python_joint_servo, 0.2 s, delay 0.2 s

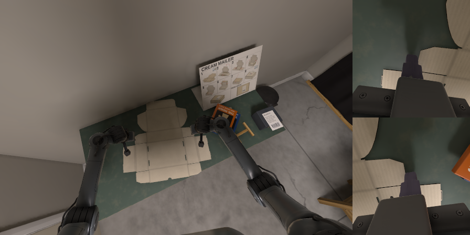R joints 10 15 -21 84 -56 -72 74, 450 -167 34, 15 1 -99, 4 -100 0, 0. L joints 8 16 -10 83 -58 -71 67, 457 237 33, 14 0 -99, 1 -100 1, 0. Torso joints 756. Base. Head -8 68. Camera 216 -8 884, 37 -5 -93, -14 -99 0
right.servo_j([0.173, 0.259, -0.365, 1.466, -0.969, -1.256, 1.283])
right.gripper.move(0.000)
left.servo_j([0.132, 0.274, -0.168, 1.450, -1.007, -1.247, 1.168])
left.gripper.move(0.000)
torso.move(0.756)
base.move(0.000, 0.000, 0.000)
head.move(-0.140, 1.187)

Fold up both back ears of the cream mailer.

right.servo_j([0.193, 0.245, -0.349, 1.428, -0.966, -1.264, 1.285])
left.servo_j([0.133, 0.273, -0.167, 1.449, -1.009, -1.247, 1.168])
